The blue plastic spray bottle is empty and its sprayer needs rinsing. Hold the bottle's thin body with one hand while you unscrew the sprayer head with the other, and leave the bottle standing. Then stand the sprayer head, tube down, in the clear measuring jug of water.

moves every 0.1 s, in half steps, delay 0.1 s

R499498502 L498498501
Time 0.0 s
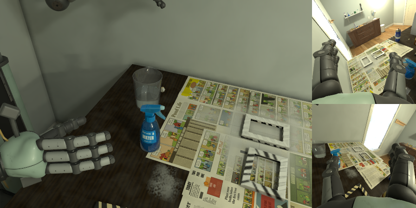C540 R470591334585507552551468420126t500425645i523574647m500574647r477574647e342573334 L518564474573512433434539435126t500576645i523426647m500426647r477426647e399589527

R497500511501502502500t500503500i500496500m500496500r500496500 L500504485505508496500t500496500i500504500m500504500r500504500
R496504524501504504500t500507500i500495500m500495500r500495500 L502512462512520490500t500492500i500508500m500508500r500508500
R495510541502506508500t500504500 L504524432518534482500t500490500i500510500m500510500r500510500
R494514554503506510500t500503500i500496500m500496500r500496500 L504536403526548474500t500496501i500501500m500501500r500501500
R493518562503508512500t500503500i500496500m500496500r500496500 L498544384531560464500t500487503i500505502m500505502r500505502
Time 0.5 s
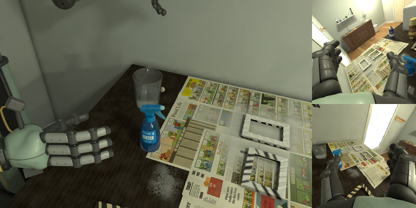C540 R470593341587510549550471418121t500430645i523568647m500568647r477568647e340575337 L519568462560513421428552453114t500567645i523435647m500435647r477435647e405588528

R493518564503510512500i500496500m500496500r500496500 L490544382534564457500t500501500i500502500m500502500r500502500
R493516564503510512500t500503500 L479544389532568451500t500499498
R491516565505508511500 L467544399530572446500t500499500e619450487
R493516562505508511500t500510502i500495501m500495501r500495501 L462542415527572440500t500485501i500507501m500507501r500507501e614446478
R492516560503510510500t500501499i500500499m500500499r500500499 L460540430524570437500t500500499i500500499m500500499r500500499e608440472
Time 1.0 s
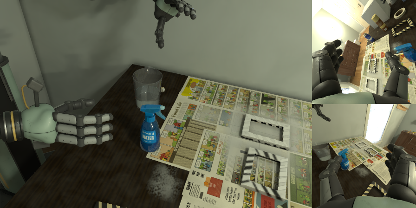C540 R468599358589518542546480413112t500434646i523564647m500564647r477564647e333581349 L514581432512524404451586515109t500564646i523437647m500437647r477437647e434578530

R492518560503510510500t500504500i500498500m500498500r500498500 L462536446519570434500t500495500i500503500m500503500r500503500e600436465
R493518562505510509500t500497498i500502499m500502499r500502499 L463532458515570434500t500507498i500497499m500497499r500497499
R493518564505510511500t500497499 L468526467510570433500e588422465
R493516562503510512500 L472520475508568431500e582410475
R493518558503510510500i500501500m500501500r500501500 L476518480504566432500e573408473
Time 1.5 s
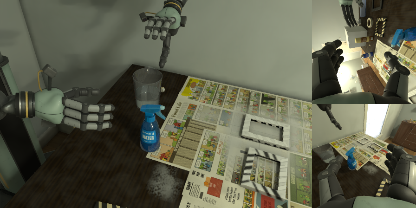C540 R467603372590525535539487409109t500436645i523563647m500563647r477563647e328586363 L505590420475541412519591537106t500562646i523439647m500439647r477439647e460561521

R493520558503510510500 L477516484502566435500i500499500m500499500r500499500e564406468
R493522558505510509500 L481514483500566435500e559408458
R497524555505510509500 L482512482499568438500e551404452
R499528554505510509500 L484512482499570438500e542412444
R500532552503512510500 L487510483499574438500e532426435
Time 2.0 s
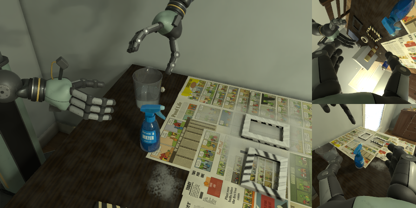C540 R466610389590533527531494405111t500435645i523564647m500564647r477564647e325588378 L500595415459566438585553499109t500564645i523437647m500437647r477437647e476536513

R500540550503512510500 L487508483500578440500
R504544543504512507500 L488506480498578442500e519432428
R505546534504510507500 L490506480499580446500e510432426
R506538521502508508500 L491506482502582448500e504440426
R505526509502506506500 L491506482504582449500
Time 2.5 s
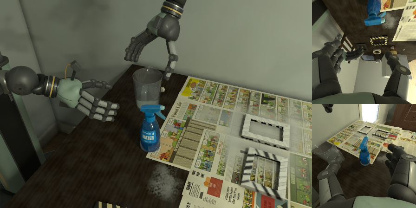C540 R468621400590539520522499402111t500435645i523564647m500564647r477564647e326589394 L498597411464586464580509441109t500564645i523437647m500437647r477437647e482517496

R503512503 L491506482505586451500
L492506486508586454500
L492506488511588457500
L493506491512582463500
L495506495511566472500
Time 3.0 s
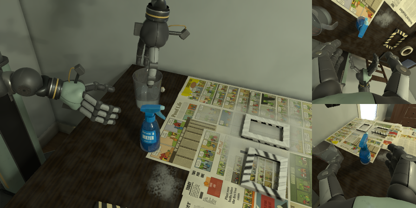C540 R469625401589541518519500402111t500435645i523564647m500564647r477564647e327589397 L498600407490599493504494400109t500564645i523437647m500437647r477437647e480504479

L496504499508542483500
L496500501504520493500
hold
hold
hold
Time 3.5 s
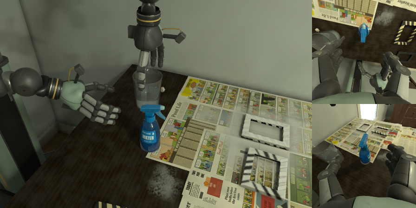C540 R468625401589541518520500402111t500435645i523564647m500564647r477564647e327589397 L497601407500600500477500403109t500564645i523437647m500437647r477437647e478500472

hold
hold
R496498501 L496498501
L494498502
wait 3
R498506501e501508498 L498504501e499506496
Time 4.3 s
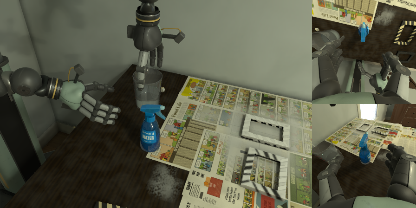C540 R468625401589541518520500402111t500435645i523564647m500564647r477564647e327589397 L497601407500600500478500403109t500564645i523437647m500437647r477437647e478500472

R498520501e501522498 L498520501e499520496
R499536502e502536499 L498538501e499538498
R499546502e504542499 L499548502e499548498
R498548501e504542499 L499548502e499546498
R498542501e502542499 L498540501e499542498
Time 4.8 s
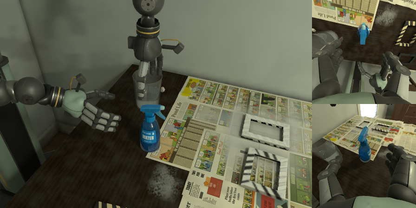C540 R468634401589541518520500402111t500435645i523564647m500564647r477564647e327595396 L497610407500600500478500403109t500564645i523437647m500437647r477437647e478507472

R498532501e502542499 L498532501e499538498
R498516501e502534499 L498518501e500526500
R498504501 L497504503
hold
hold
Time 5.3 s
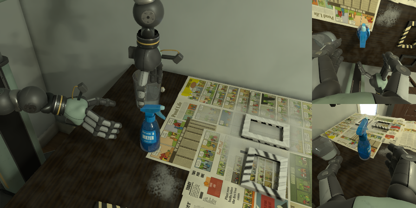C540 R468639401589541518520500402111t500435645i523564647m500564647r477564647e327604397 L497615407500600500478500403109t500564645i523437647m500437647r477437647e478515472

hold
hold
Re501502487
Re500502471
R498498501e501502458
R501502502501500498500t500503500i500498500m500498500r500498500e503502460 Lt500497500i500502500m500502500r500502500
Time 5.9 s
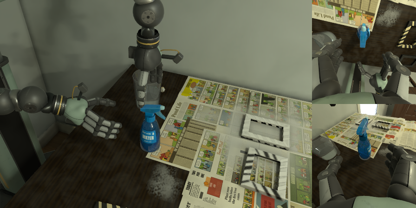C540 R468640401589541518519500402111t500435645i523564647m500564647r477564647e326604394 L497615407500600500478500403109t500564645i523437647m500437647r477437647e478514472

R509520504502500491500t500506500i500495500m500495500r500495500e512504478 L500500500t500494500i500505500m500505500r500505500
R523542506503500482500i500495500m500495500r500495500e526508495 L501502502t500495500
R534564509505500474500i500495500m500495500r500495500 L503506503i500505500m500505500r500505500
R543578511506500469500i500495500m500495500r500495500 L505508505t500498500i500505500m500505500r500505500
R549580513505500467500t500502500i500495500m500495500r500495500 L505510503i500505500m500505500r500505500
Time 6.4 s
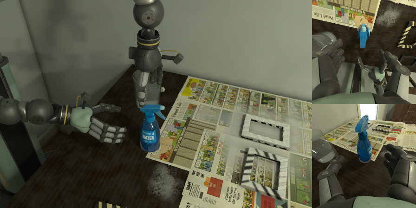C540 R473648402594530519520500402101t500440645i523559646m500559646r477559646e332606389 L497616407500600500478500403100t500559645i523442647m500442647r477442647e478515472

R553572512506500469500t500502500i500495500m500495500r500495500 L503510503t500498500i500505500m500505500r500505500
R560558514505500474500t500503500i500495500m500495500r500495500 L503510503t500497500i500505500m500505500r500505500
R567544516504500478500t500503500i500495500m500495500r500495500 L503510503t500496500i500505500m500505500r500505500
R573528517503500487500t500504500i500494500m500494500r500494500 L502510501t500496500i500505500m500505500r500505500
R575516516t500504500i500494500m500494500r500494500 L502510501t500496500i500505500m500505500r500505500
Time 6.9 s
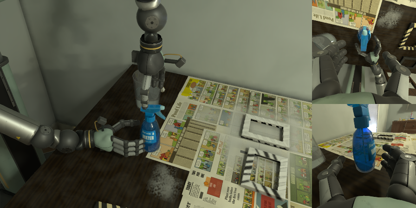C540 R489665406598502520520500402091t500443645i523552646m500552646r477552646e361608389 L499619408500600500477500403089t500557645i523449646m500449646r477449646e478517471

R566508515t500505500i500495500m500495500r500495500 L501510502t500496500i500505500m500505500r500505500
R551504513t500505500i500495500m500495500r500495500 L501512502t500495500i500505500m500505500r500505500
R536502509t500505500i500495500m500495500r500495500 L501512502t500495500i500505500m500505500r500505500
R524498506t500505500i500495500m500495500r500495500 L499512502t500495500i500505500m500505500r500505500
R511498501t500505500i500495500m500495500r500495500 L499512502t500495500i500505500m500505500r500505500
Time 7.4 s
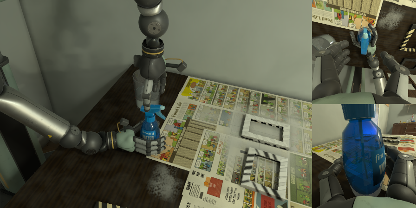C540 R506667409598500520520500402078t500448645i523544646m500544646r477544646e386602391 L500623408500600500477500403077t500551645i523456646m500456646r477456646e478519470

R501498502t500505500i500495500m500495500r500495500 L499512502t500495500i500505500m500505500r500505500
Rt500505500i500495500m500495500r500495500 L498510501t500495500i500505500m500505500r500505500
Rt500505500i500495500m500495500r500495500 L498510501t500496500i500505500m500505500r500505500
Rt500505500i500495500m500495500r500495500 L498512501t500495500i500505500m500505500r500505500
Rt500505500i500495500m500495500r500495500 L498514501t500495500i500505500m500505500r500505500
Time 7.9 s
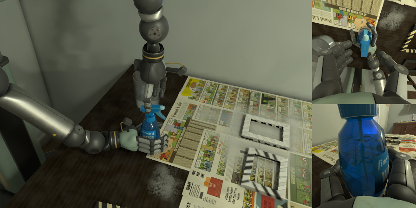C540 R508667409598501520520500402064t500455645i523537646m500537646r477537646e389601391 L501626408500600500477500403063t500545645i523463646m500463646r477463646e478521470

Rt500505500i500495500m500495500r500495500 L498512501t500495500i500505500m500505500r500505500
Rt500505500i500495500m500495500r500495500 L498512501t500495500i500505500m500505500r500505500
Rt500505500i500495500m500495500r500495500 L498512501t500495500i500505500m500505500r500505500
Rt500505500i500495500m500495500r500495500 L496512501t500495500i500505500m500505500r500505500
Rt500505500i500495500m500495500r500495500 L496510501t500495500i500505500m500505500r500505500
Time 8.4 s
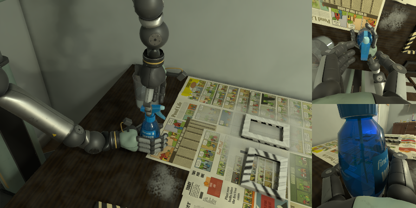C540 R508667409598501520520500402051t500461645i523530646m500530646r477530646e389601391 L501630408500600500478500403050t500538645i523470647m500470647r477470647e477524469

Rt500505500i500495500m500495500r500495500 L498506501t500495500i500505500m500505500r500505500
Rt500505500i500495500m500495500r500495500 L498502501t500495500i500505500m500505500r500505500
Rt500505500i500495500m500495500r500495500 Lt500495500i500505500m500505500r500505500
Rt500505500i500495500m500495500r500495500 Lt500495500i500505500m500505500r500505500
Rt500505500i500495500m500495500r500495500 Lt500495500i500505500m500505500r500505500
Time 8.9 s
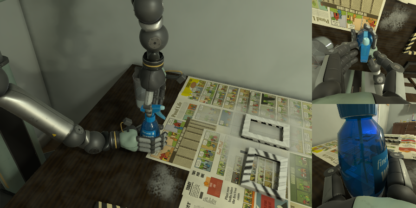C540 R508668409598501520520500402037t500468645i523523646m500523646r477523646e389601391 L501632408500600500477500403036t500532645i523478647m500478647r477478647e477525469

Rt500505500i500495500m500495500r500495500 Lt500495500i500505500m500505500r500505500
Rt500506500i500495500m500495500r500495500 Lt500495500i500505500m500505500r500505500
Rt500501500i500501500m500495500r500495500 Lt500495500i500505500m500505500r500505500
Rt500503499i500499500m500499500r500499500 Lt500495500i500505500m500505500r500505500
Rt500513496i500494498m500495498r500496498 Lt500495500i500505500m500505500r500499500
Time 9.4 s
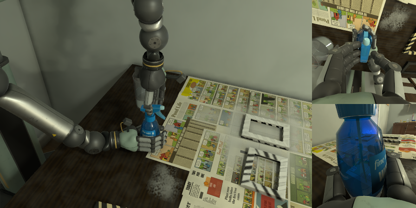C540 R508667409598501520520500402026t500472645i523517647m500516647r477516647e389601391 L501632408500600500478500403023t500525645i523485647m500484647r477484647e477525469

Rt500523492i500488496m500491497r500492497 Lt500495500i500505500m500505500r500498500
Rt500525490i500487495m500489495r500489496 Lt500497499i500502499m500502499r500503499
Rm500490496 Lt500487495i500506497m500507497r500509497
Ri500490497m500490497r500491497 Lt500479491i500511495m500511495r500513496
Rt500519493 L498498501499494498500t500479491m500511495
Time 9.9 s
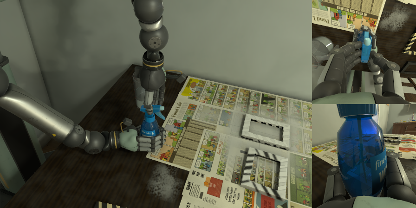C540 R508667409598501520520500402014t500480643i523512644m500512644r477512644e389601391 L501632408500600500478500403017t500522645i523487647m500487647r477487646e477525469

Rm500492498 L499498502499484498500t500480492i500511496
L497498503500474500500t500481493
L497498503500464500500t500482493i500509496m500510496
L499498502500452500500i500507497
L499498504500442500500t500483493
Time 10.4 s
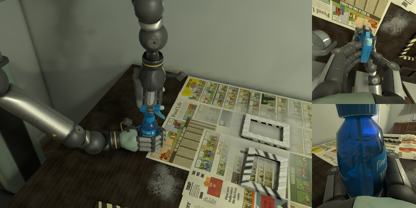C540 R508667409598501520520500402012t500480642i523511644m500510644r477510644e389601391 L500632408500600500495500400016t500521645i523490646m500488646r477486647e478526470

L497498505502432499500i500505498
L495498505501426498500i500503499r500516494
L495498504499422498500t500481492i500501500r500520493
L495498504500422500500
L497498503500444500500
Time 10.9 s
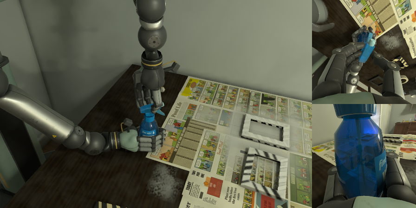C540 R508667409597501522522500402008t500483641i523509643m500509643r477508643e389601390 L500632409500600500551500414016t500522645i523493645m500488646r477483647e478531473

Lt500481492i500505498r500514494
hold
hold
L496498499500472500500e500496492
L494498500502440499500
